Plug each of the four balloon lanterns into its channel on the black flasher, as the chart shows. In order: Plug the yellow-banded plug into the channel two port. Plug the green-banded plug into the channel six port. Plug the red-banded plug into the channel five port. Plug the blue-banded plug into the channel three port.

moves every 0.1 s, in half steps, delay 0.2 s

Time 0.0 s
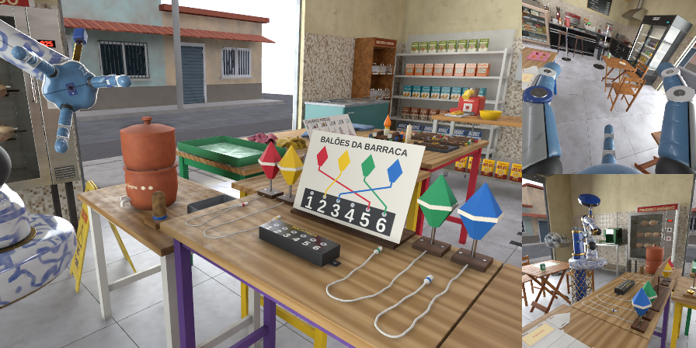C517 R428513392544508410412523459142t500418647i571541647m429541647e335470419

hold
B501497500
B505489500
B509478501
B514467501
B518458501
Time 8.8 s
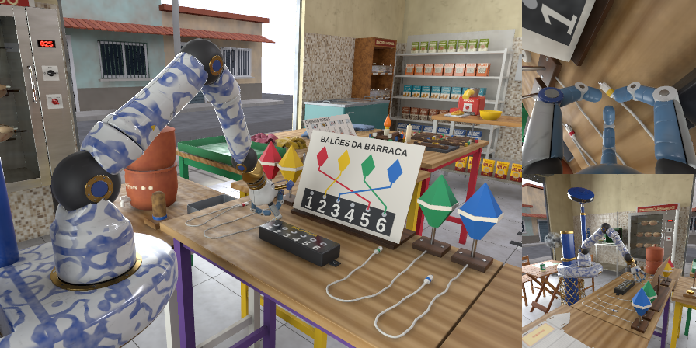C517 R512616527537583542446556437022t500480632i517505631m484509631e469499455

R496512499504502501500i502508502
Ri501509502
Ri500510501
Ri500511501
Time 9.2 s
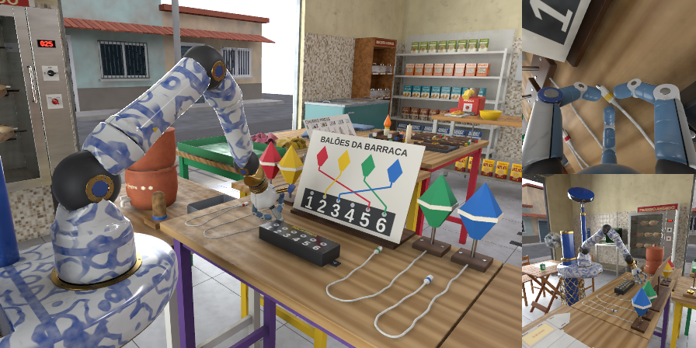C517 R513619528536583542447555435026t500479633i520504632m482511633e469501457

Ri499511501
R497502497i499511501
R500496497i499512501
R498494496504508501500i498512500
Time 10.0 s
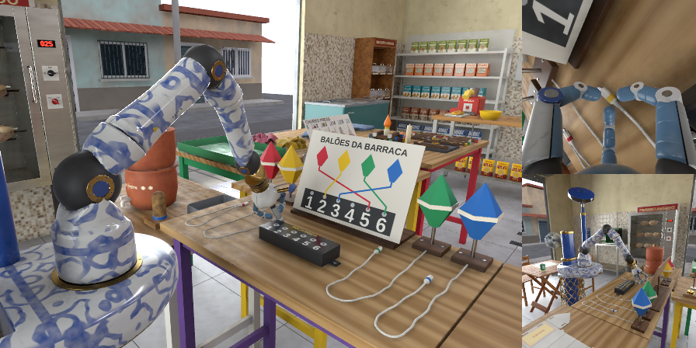C517 R514618529536583542446555437026t500479633i518510633m482511633e469501457

hold
hold
R495502496
R498494499i501512501
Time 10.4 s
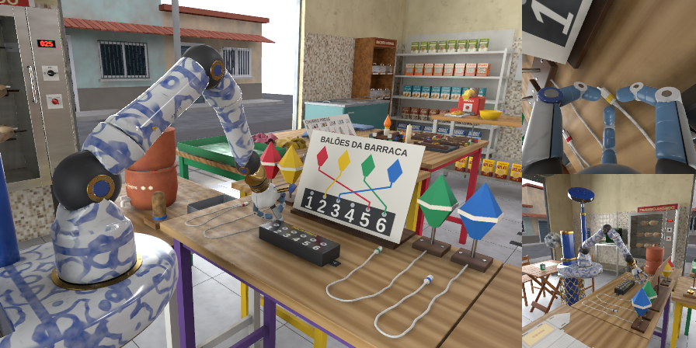C517 R513618529536584542446555436026t500479633i518510632m482511633e468501458

R494494498
R487496497
R485508496
R485518496i501507501
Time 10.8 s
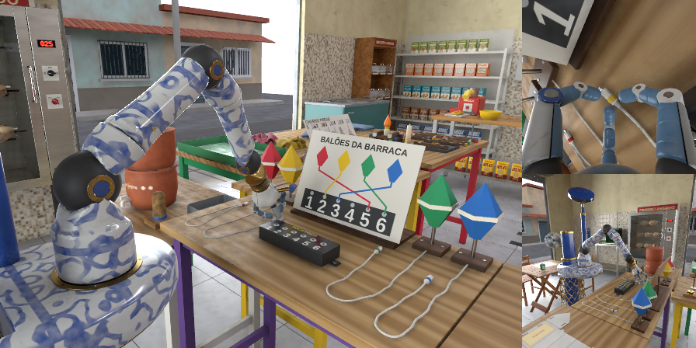C517 R514618529536583542446555437027t500479633i518513633m482511633e468501458

R488518495
hold
R488514495i498510500
hold
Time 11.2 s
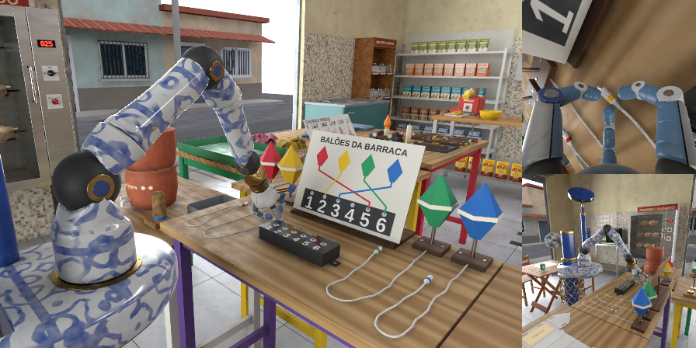C517 R513619529536584542447555436028t500479633i521510633m482511633e468502458

R491512495
R495504496i497510500
R498496499i497510499
R494494498506508500500i497509499
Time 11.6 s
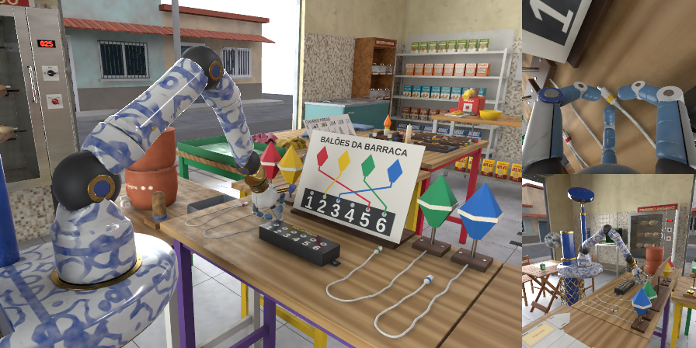C517 R513619529536584541447555435028t500479633i520510633m482511633e467502459

R487496497
R485506496
R487516494i499507500
R488518495
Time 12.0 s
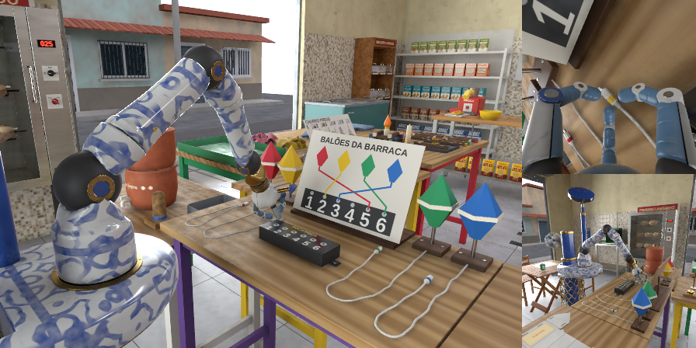C517 R514618529536583542446555436027t500479633i518512632m482511633e468501458

R488516495
hold
Ri499509501
Ri502507501
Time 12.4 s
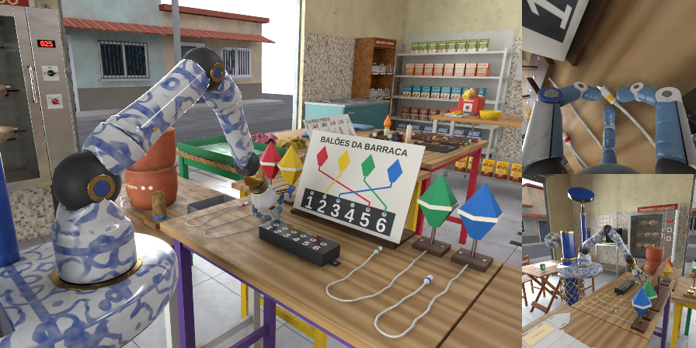C517 R512620530535584541447554435026t500479633i516512632m482511633e468502459

R500498497i503507502m499500500
R499494502i504507502
R497494497i505507502
R496496492503506500500
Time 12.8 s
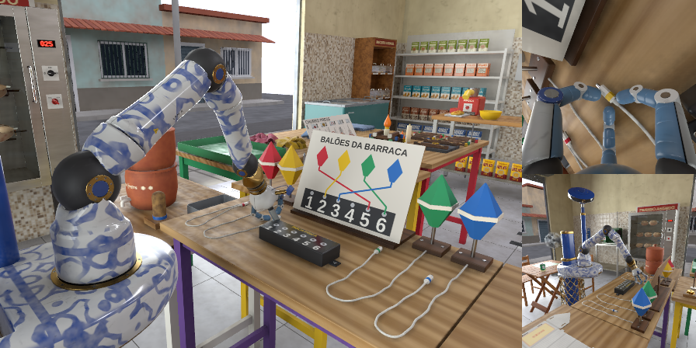C517 R512620530537583542445555437025t500479633i515512632m482511633e469503458

R499504489i504505501
R498508490i505505501
R499508492i506505501
Ri506505502
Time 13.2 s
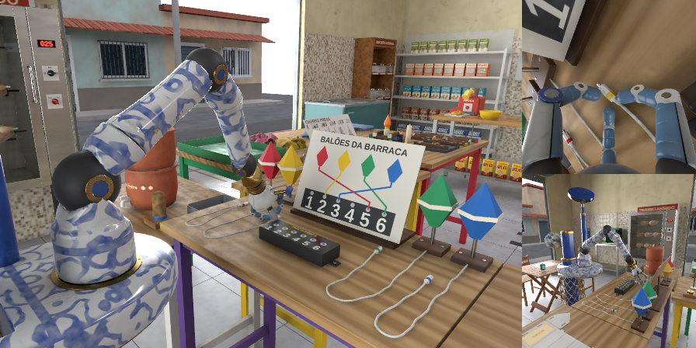C517 R512620530538583542445556438026t500479633i515512632m481511633e470503458

Ri507506502
Ri507506502
Rt500503500i501501502m502500501
Rt500505500i498498501m504499501
Rt500505500i497498501
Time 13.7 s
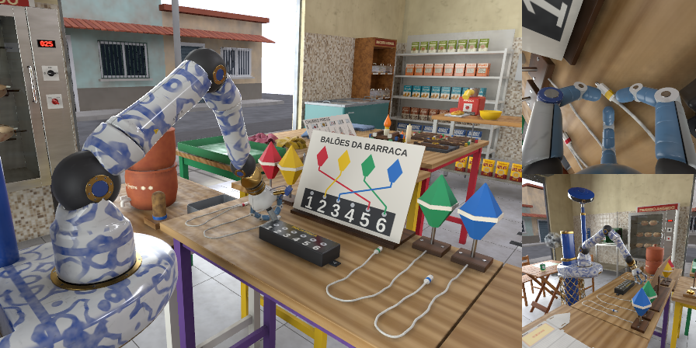C517 R511620529538583541444556438025t500479633i516510632m482510632e470503458

Rt500505500i496498500m505499500
Rt500504500i495498500m505499500
Rt500504500m505499500
Rt500499500i495498500m505498500
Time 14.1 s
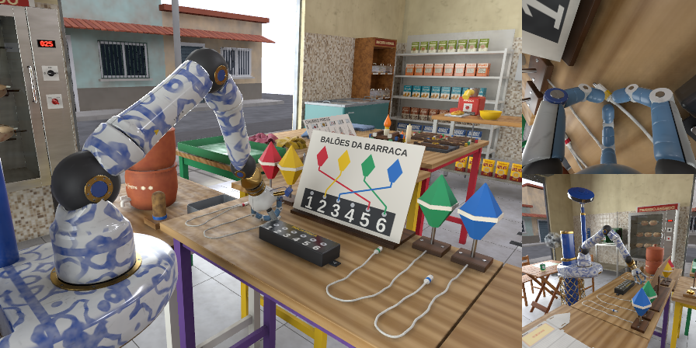C517 R511621528538583541444556439014t500485633i512506633m485507633e471503457

Ri500500499m505497500
Rm502499500
Rt500503499i497499498m503499498
Rt500505497i495498497m504498496
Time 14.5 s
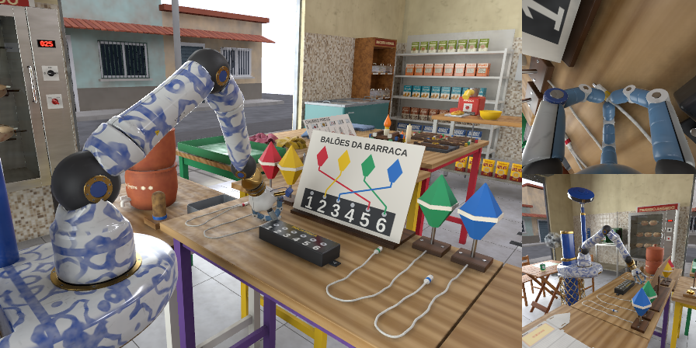C517 R512621528538583542444556439010t500484633i510505633m490505634e472503457

hold
R500500500t500504498
R500496500t500502500i495498497
R499492502t500501501
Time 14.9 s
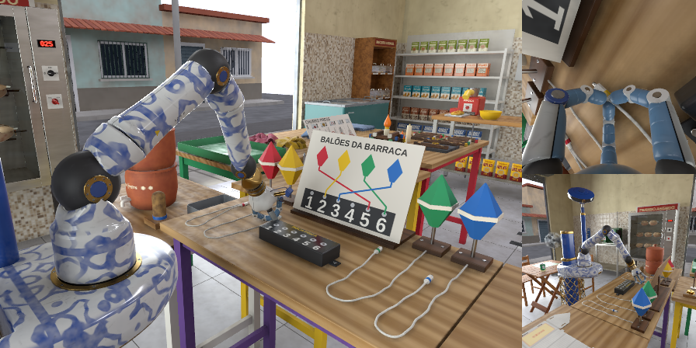C517 R512621528538583542444556439007t500488631i510505632m490505632e472503457

R499484502t500499501
R498476499i496498498m504499497
R498464496t500501500i495498498m504499498
R495458493
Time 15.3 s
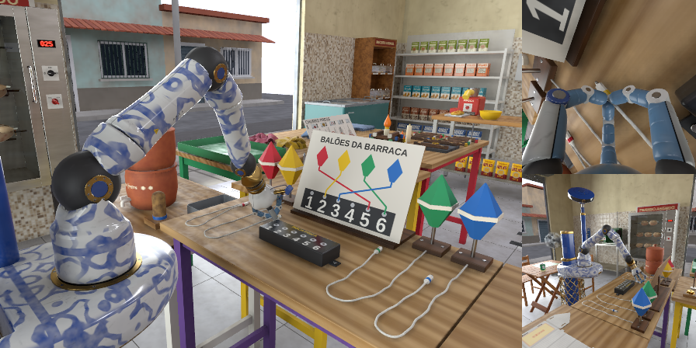C517 R512618529538583542444556439006t500488631i509505632m490504632e470502457

R495454493
R494456495t500502499e463468495
R494466495e479478490
R497480495e495486488
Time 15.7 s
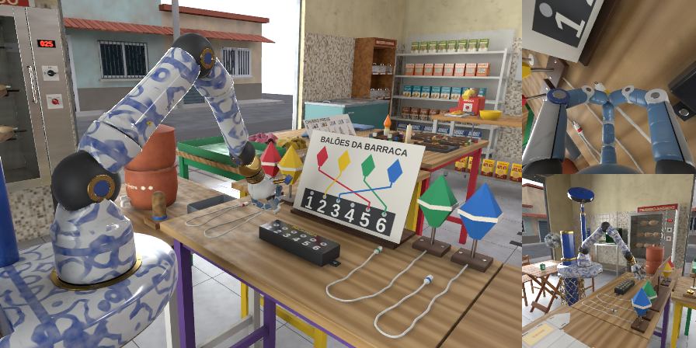C517 R511609528538582542444557440006t500489631i509504633m490505633e464496456

R498492496t500501500
hold
hold
Ri495498497m505498497
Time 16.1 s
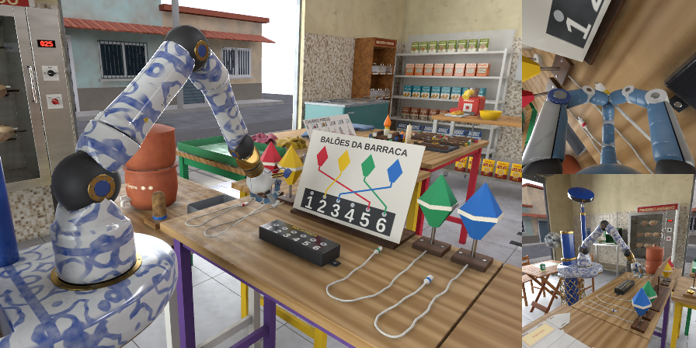C517 R510605527538583542444556440005t500489631i508504633m490505633e461492454

R500498500
R500488500500510503500
R500476500500522506500t500501500
R501468498502534510500
R501466496503542513500
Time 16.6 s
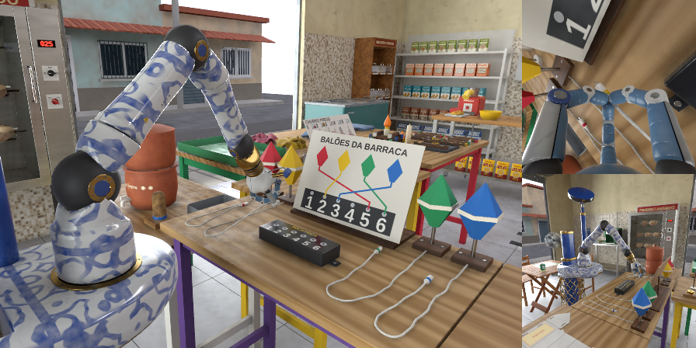C517 R510605527539583541442556441005t500489631i508504633m490504633e461492453

R501468493500548516500t500502499i494497496m506498496
R502468491500552518500
R503468490502552520500m507497496
R504470485502552520500t500502499
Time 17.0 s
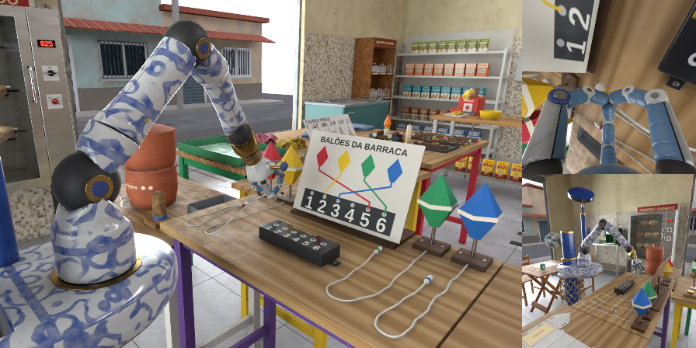C517 R511598526542586530423551462005t500490631i508504633m490504633e462490450

R507472482502550523500i493498496
R507474480502550525500t500501500
R509476476504550527500
R509480476504548527500m507498496
